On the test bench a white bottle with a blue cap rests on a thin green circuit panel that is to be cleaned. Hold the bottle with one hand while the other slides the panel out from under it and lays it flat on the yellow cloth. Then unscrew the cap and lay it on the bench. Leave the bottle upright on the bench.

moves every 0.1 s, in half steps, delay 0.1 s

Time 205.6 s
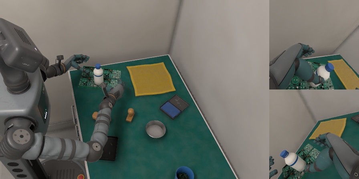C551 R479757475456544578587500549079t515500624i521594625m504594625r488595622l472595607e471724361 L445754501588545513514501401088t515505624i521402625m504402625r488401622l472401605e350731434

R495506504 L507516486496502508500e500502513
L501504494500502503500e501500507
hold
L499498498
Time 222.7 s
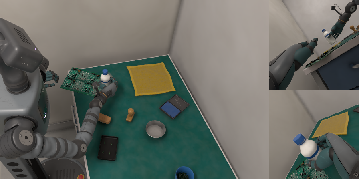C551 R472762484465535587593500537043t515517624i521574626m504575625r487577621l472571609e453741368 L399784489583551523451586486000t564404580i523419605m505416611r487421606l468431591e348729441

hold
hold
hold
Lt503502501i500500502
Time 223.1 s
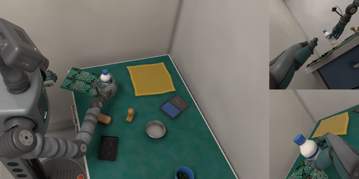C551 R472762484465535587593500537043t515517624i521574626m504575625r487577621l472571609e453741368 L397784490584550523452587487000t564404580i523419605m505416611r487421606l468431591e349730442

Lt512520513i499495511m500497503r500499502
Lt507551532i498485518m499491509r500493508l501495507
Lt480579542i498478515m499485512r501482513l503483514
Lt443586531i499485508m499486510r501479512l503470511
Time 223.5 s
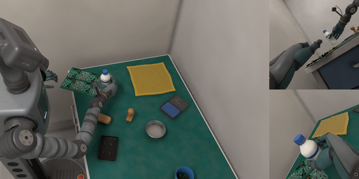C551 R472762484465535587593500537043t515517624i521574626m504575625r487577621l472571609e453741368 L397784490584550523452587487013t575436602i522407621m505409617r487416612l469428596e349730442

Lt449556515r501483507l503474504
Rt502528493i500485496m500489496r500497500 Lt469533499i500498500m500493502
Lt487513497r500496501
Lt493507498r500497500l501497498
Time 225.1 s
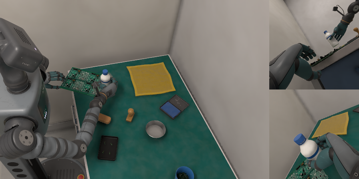C551 R472762484465535587593500537042t515517624i521573625m504575625r487576622l472571609e453741368 L408784493588541523460591489042t515481624i521424626m504425625r488425622l472424609e355736446

L521500506501500494500t500493500i500506500m500505500r500505500l500505500
L514500504502500496500t500497500i500504500m500503500r500503500l500503500
L508500501t500500499
Lt500496499i500504499m500503500
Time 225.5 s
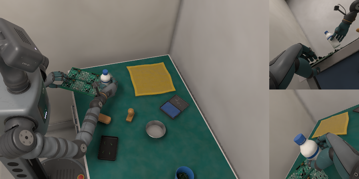C551 R472762484465535587593500537042t515517624i521573625m504575625r487576622l472571609e453741368 L412784495590538524464593490027t515474625i521433626m504432625r488432622l472430609e356738447

Lt500498500i500500499m500501500
L497498497t500497500i500502500
Lt500500501i500498501
Lt500497500i500504500m500505500r500505500l500506500
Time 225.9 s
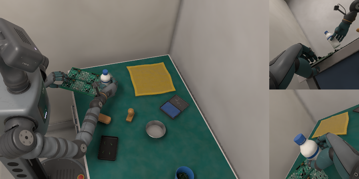C551 R472762484465535587593500537042t515517624i521573625m504575625r487576622l472571609e453741368 L413784494590538524464593490023t515472624i521435626m504434625r488433622l472431609e357738447

Lt500496500i500506500
Lt500495500m500505500r500505500l501506500
Lt500496500i500505500m500505500r500505500l501506500
Rt501530492r500495499 Lt500496500i500506500m500505500r500505500l500506500
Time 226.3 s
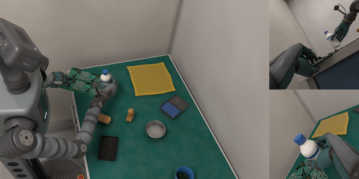C551 R472762484465535587593500537042t515517624i521573625m504575625r487576622l472571609e453741368 L413784494590537524464593490012t515467624i521441626m504440625r488438622l473438610e357738447

Lt500496500i500506500m500505500r500501500l500506500
Lt500496500i500501500m500505500r500500499l500506500
Lt500496500m500505500l500505500
Lt500496500m500505500
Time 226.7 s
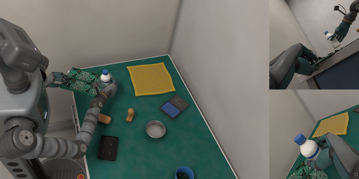C551 R472762484465535587593500537042t515517624i521573625m504575625r487576622l472571609e453741368 L413784495590537524464593490004t515463624i521442626m504445626r487439622l472446610e357738447

Lm500500499
Lt501486495i499511497m500506497r500502500l500503500
Lt503472486i498519492m500510494r500503499
Lt505462478i498525488m501514493r501506498
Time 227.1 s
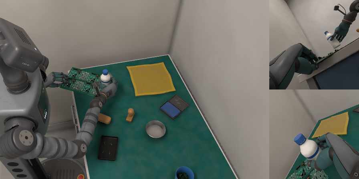C551 R472762484465535587593500537042t515517624i521573625m504575625r487576622l472571609e453741368 L413784495590537524464593490001t515460624i521443626m504445626r487439622l472448610e357738447

Lt505465480r501507497
L497500500i500521490m501514493
R498498494 L495500504
R497492484 L493496511t502467480r500506498
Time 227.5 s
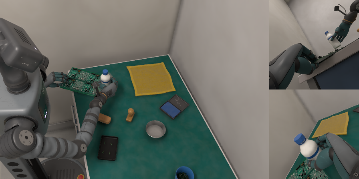C551 R472762484465535587593500537042t515517624i521573625m504575625r487576622l472571609e453741368 L413784495590536524465593491000t517458623i521446625m505446626r488439621l472450610e357738447

R497486468e516498469 L493484516
R501478450e528494449 L497466518500496503500
R504470432500498500500 L506442513500494503500
R508466421 L516428507501492502500t500473486i497517493m500511495r500503499
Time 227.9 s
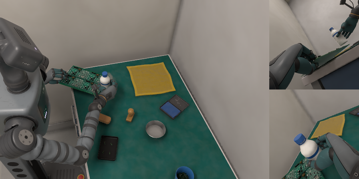C551 R472759476465535587593500537042t515517624i521573625m504575625r487576622l472571609e457741361 L412779499589537526465593490000t517458623i522446625m505447625r488442621l472450610e355736447

R514468419503498500500 L525422505506492501500t499477489i498514494m500508496r500502500
R519470420 L533422506509492495500t501473486i500516492m500509495
R526470422 L543424509511492491500t503470484i502519491m501510494r500501500
R532474422500500500500 L549430509512492490500t502467481i497519490m501514492r500503499
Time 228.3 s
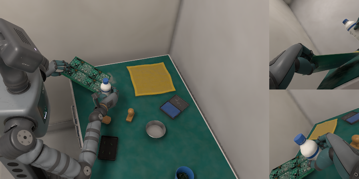C551 R477751456464534587592500538042t515517624i521573625m504575625r487576622l472571609e463736339 L420760501588533534467594493000t517459623i525449624m504446626r488443621l472450610e348728440

R536478424500502500500t500530492r501495499e520456429 L555436507512492490500t502466480i494516492
R540482426 L560440507512492490500
R544486428500502500500 L565444506512492490500t503467481i498519490r501503499
R548492429500504500500 L568452504511492491500t503468482i498522489r501503499
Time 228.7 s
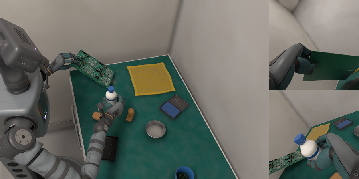C551 R486747440466534588593500536042t515517624i521573625m504575625r488576622l472571609e466727324 L434746504588524542474596500000t515457622i521445625m501447625r487445620l472450610e351732438

R552498431500504500500 L571456504511490491500
R556508436500504500500 L575460503508490491500
R558518442502504499500 L578466501505490491500
R556532452502504499500 L580470499505490493500
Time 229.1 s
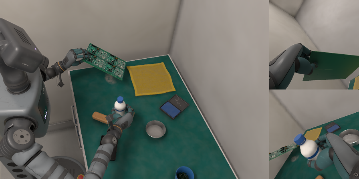C551 R497749427468534588594500534042t515517624i521573625m504575625r488576622l472571609e467720316 L449738505586517548478598504000t515457622i521446625m501447625r488445620l472450610e357738439

R551548461 L580474499503490495500
R541558474499502498500 L581478498502490496500t502469483m504514492
R531564487 L583482497500492497500
R520560496 L583486497500492500500
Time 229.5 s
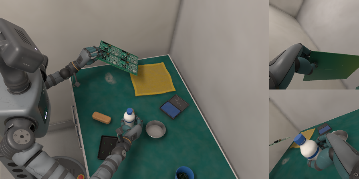C551 R508760420470534589595499532042t515517624i521573625m504575625r488576622l472571609e467720316 L467733505582514555481598504000t515457622i521446625m501447625r488445620l472450610e370748440

R508548501 L586488497500490500500
R501532502 L584490496502490499500
R500518500 L585494493502490499500
R499508498 L585496493502492499500e591514495
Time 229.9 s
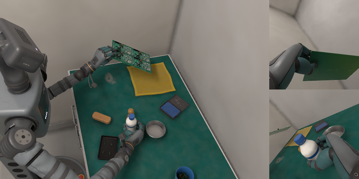C551 R510770420470534589595499532042t515517624i521573625m504575625r488576622l472571609e467725322 L489731505577514562480598502000t515457622i521446625m501447625r488445620l472450610e393756439

L585496493502492499500m504515491r500504499e588506500
L585500493500490500500e587500499
R497504497 L586502492499490498500e587494499
L583502494502492499500e584490501
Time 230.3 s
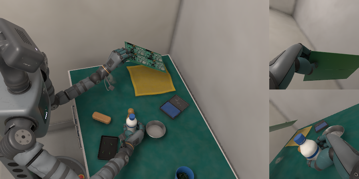C551 R510770420470534589595499532042t516517624i521573625m504575625r488576622l472571609e467725322 L509731504573514567480598500000t515457622i521446625m503447625r487445621l472450610e412757438

L577502494502492499500m502514492r501505498e578484503
L563502492500492500500e562484506
L543500496
L522498498
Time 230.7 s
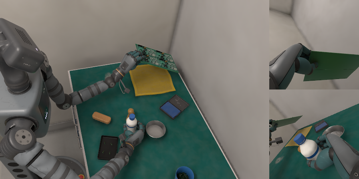C551 R510770420470534589595499532042t516517624i521573625m504575625r488576622l472571609e467725322 L523732503569514571480598499000t515457623i521446625m502447625r488446620l472450610e426754438

L507498499
L499498498
hold
L496498498502498499500t501469483m503515491
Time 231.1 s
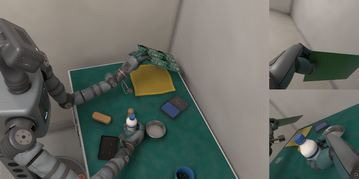C551 R510770420470534589595499532042t516517624i521573625m504575625r488576622l472571609e467725322 L524732503569514571480598500000t515457623i521446625m502448625r488446620l472450610e427753439

hold
hold
Rt498530492m500489497 Lm501513492r501505498e499500514
Le493502524
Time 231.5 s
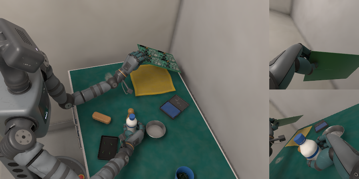C551 R510770420470534589595499532042t516517624i521573625m504575625r488576622l472571609e467725322 L524732503568514572480598500000t515458623i521446625m504447625r488446621l472450610e427753438

L497498500e490502529
Li498520490m498511494e490502532
Le489500534
Le491500536
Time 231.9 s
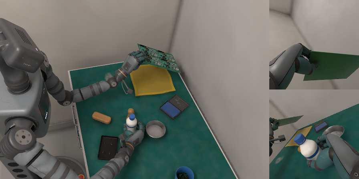C551 R510770420470534589595499532042t515517624i521573625m504575625r488576622l472571609e467725322 L524732503568514572480598500000t515458623i522446625m506447625r488446621l472450610e424754444

Lm500513493r500506497e490498539
Le490496542
Lm502514492r501506497e491492543
Lt501469483m504515491e493490545
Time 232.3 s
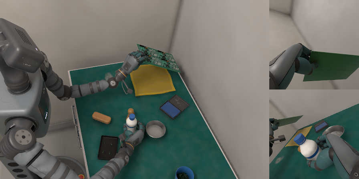C551 R510770420470534589595499532042t515517624i521573625m504575625r488576622l472571609e467725322 L524732503568514572480598500000t515458623i522446625m502448625r487446620l472450610e420753454

Le493490545
L494506499m502513492
L492516499500500500500
L489530499497500500500
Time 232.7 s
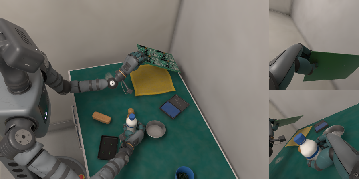C551 R510770420470534589595499532042t515517624i521573625m504575625r488576622l472571609e467725322 L523734503568514572480598499000t515458623i522446625m501448625r488447620l472450610e418752460

L486540499497498503500m504515491
L486548499495496504500
L487552500495498504500
L489552499495498504500m501513493
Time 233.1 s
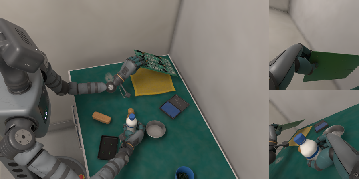C551 R510770420470534589595499532042t515517624i521573625m504575625r488576622l472571609e467725322 L521744503567519572477597496000t516458623i522446625m504448625r488447620l472450610e417753459

L490552498494496505500e502500496
L491550492489496509500m499511494r500505497e500502490
L488546489485496510500m496509496
L487544487482496512500t500470484m497510494e492506478
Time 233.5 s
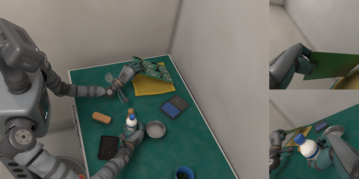C551 R510770420470534589595499532042t515517624i521573625m504575625r488576622l472571609e467725322 L519756503564527572472595489000t516458623i522447625m505447625r488447620l472450610e416754457

L487544485479498515500m501513492e490506482
L490542485477498516500m502514491r501504498e493504485
L491544486478496518500e498504488
L494540489480496516500t501468483m502513493e503502495
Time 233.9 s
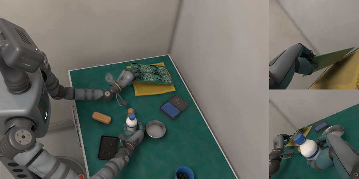C551 R510770420470534589595499532042t515517624i521573625m504575625r488576622l472571609e467725322 L516768499556548567460587471000t515459623i522448625m502449624r488450618l472450610e413755453

L495538491480496514500t501467481m503514491r500498502e504500499
L496534493482498512500e505498506
Rt497529493i500485497 L496532495486500511500e503498510
L497526497489500509500t499467482i497522489m501514492r500501500e505498506
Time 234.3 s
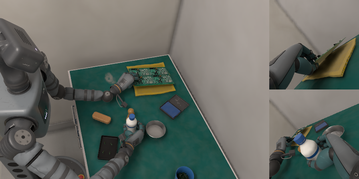C551 R510770420470534589595499532042t515517624i521573625m504575625r488576622l472571609e467725322 L516774498552558563456581462000t517459623i522445625m504447625r488448620l472450610e413755454

L497522500489500509500
L498518501
hold
hold
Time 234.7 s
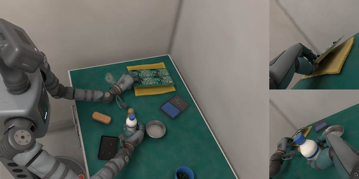C551 R510770420470534589595499532042t515517624i521573625m504575625r488576622l472571609e467725323 L516775497552558562456581461000t516459623i521444626m504446625r488450619l472450610e413755455

hold
L501512504489500512500t499483493i499513495m500508496
L502508506486500514500t501500500i500501500m500501500
L506502511480498519500t500501500i500499500m500499500r500499500l500499500
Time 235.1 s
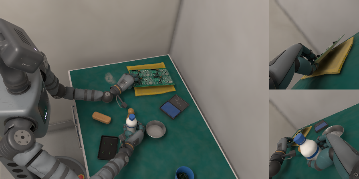C551 R510770420470534589595499532042t515517624i521573625m504575625r488576622l472571609e467725322 L516776498551561561454579460003t516462623i522443626m504445625r488450619l472450610e413755455

L510492512478498521500t500499499i500499500m500499500r500498500l500498500
R497504500 L512484511478500518500t500497499i500499499m500499499r500497500l500497500
Rt497528493i500486497m501490497r500496499 L509486511478500518500t500498499i500499499m500499499r500496500l500496500
R497502500 L508490509480500516500t499505500i499493499m501492499r500490501l500489500
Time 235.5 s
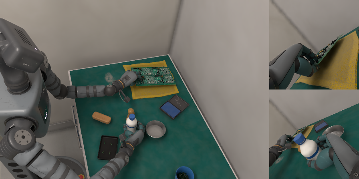C551 R510770420470534589595499532042t515517624i521573625m504575625r488576622l472571609e467725322 L518774500543574552446567450012t516467624i522439626m504441626r488447619l472447610e416754454

L505492503483500514500t499513500i499487499m501488499r500485502l501483500
L496494495488500510500t499521499i499481498m501481498r500481502l500477500
Rt498529493i499485497 L489494486492500506500t499524499i500483500m500482500r499480501l499481501
L482500478495502504500t500520500i500485501m499483501r499478500l500481500
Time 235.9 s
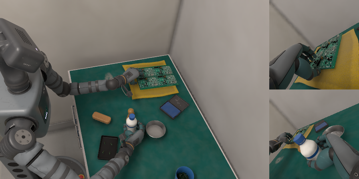C551 R510770420470534589595499532042t515517624i522573625m504575625r488576621l472571609e467725322 L518773499536583544440556443044t515482624i521423625m505425624r488429621l472426610e419753457

L480500475t500516501i500486501m499484501r500480500l501484498
L478496477499506493500t500508501i500490500r500486500
L478488477503514485500t500503500l500493497
L481480477507522476500
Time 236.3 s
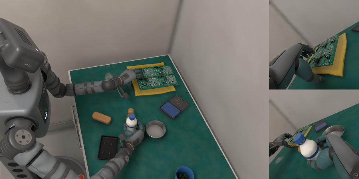C551 R510770420470534589595499532042t515517624i521573625m504575625r487576621l472571609e467725322 L514772494542581541439559446080t515501625i521406625m504406625r488406622l473408608e411755456

L484472477509528467500
L486464470511534466500
L488456463510540468500e452498498
L493450454508544472500e463496505
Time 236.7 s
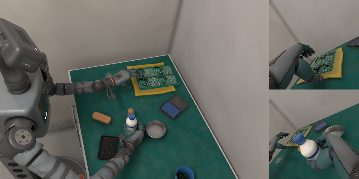C551 R510770420470534589595499532042t515517624i521573625m504575625r487576621l472571609e467725322 L512763487569565532445576466080t515501624i521406625m504406625r488405622l473408608e398755457

L495444447508546475500
L499436442508548481500
L502434436506550485500
R497500500 L507432430505550491500
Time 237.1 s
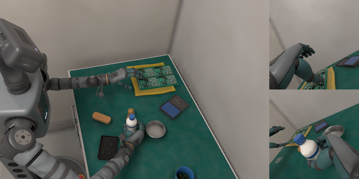C551 R510770420470534589595499532042t515517624i521573625m504575625r487576621l472571609e467725322 L512750473585552506449585490080t515501624i521406625m504406625r488405622l473408608e393750467

L509430426506552495500
L509432423507552499500
L509438423507550502500
L509444426508550506500
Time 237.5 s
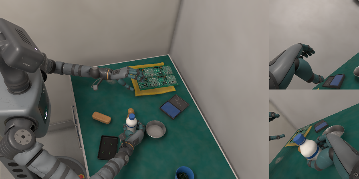C551 R510770420470534589595499532042t515517624i521573625m504575625r487576621l472571609e467725322 L515735455582551475451586515080t515501624i521406625m504406625r488405622l473408608e400736488

Rt499528493 L510450430509548508500
L507460440512542508500
L506468444512536508500
L504476448513532510500e557450516
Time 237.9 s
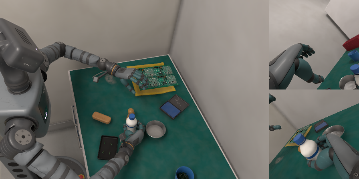C551 R510770420470534589595499532042t515517624i521573625m504575625r487576621l472571609e467725322 L516727440567559455454580537080t515501624i521406625m504406625r488405622l473408608e414719499

R497502497 L503482453516530510500e555456507
L500488456519530513500
L500494456520530515500
L499502454525530518500
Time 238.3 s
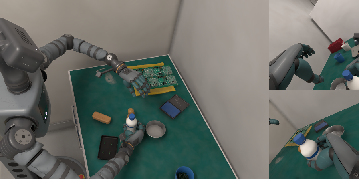C551 R510770420470534589595499532042t515517624i521573625m504575625r487576621l472571609e467725322 L516725430549572451457569558080t515501624i521406625m504406625r488405622l473408608e425709500

L496508454532530520500
L494514458536528522500
L491524464537526524500
L489532470539522525500
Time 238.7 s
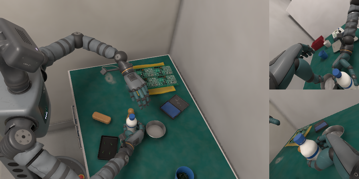C551 R510770420470534589595499532042t515517624i521573625m504575625r487576621l472571609e467725322 L515729423528588462462547580080t515501624i521406625m504406625r488405622l473408608e436704496

L487536475540518524500
L486538480539516522500
L487538485536514522500
L488530489530508517500e539478466
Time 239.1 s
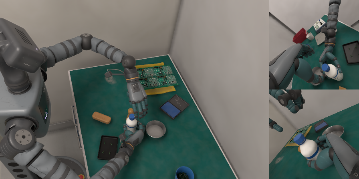C551 R510770420470534589595499532042t515517624i521573625m504575625r487576621l472571609e467725322 L511739419505599491469510595080t515501624i521406625m504406625r488405622l473408608e451697486

L491520492519504510500
L495508497508502504500
hold
hold
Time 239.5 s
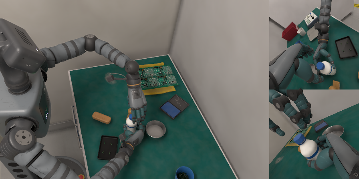C551 R510770420470534589595499532042t515517624i521573625m504575625r487576621l472571609e467725322 L510742418500600500471500596080t515501624i521406625m504406625r488405622l473408608e454695483

L497500500
hold
hold
Rt500528493
